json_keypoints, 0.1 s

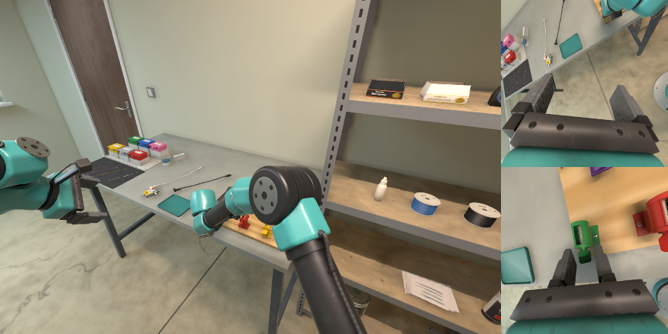R 754 54 63, 56 -20 -80, -60 -76 -23, 32. L 552 358 322, 63 -38 -67, -77 -37 -52, 94. Camera 60 -9 677, 87 -9 -49, -10 -100 0
{"right": {"points": [686.5, 78.5, 159.5, 769.9, 74.2, 69.4, 738.6, 34.4, 57.3]}, "left": {"points": [475.8, 403.2, 402.7, 508.0, 336.5, 292.4, 595.9, 378.8, 351.4]}}

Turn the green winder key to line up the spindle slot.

{"right": {"points": [696.3, 90.5, 160.1, 766.9, 78.2, 60.4, 734.8, 37.5, 56.3]}, "left": {"points": [475.7, 403.5, 402.6, 507.9, 336.7, 292.4, 595.8, 379.0, 351.4]}}
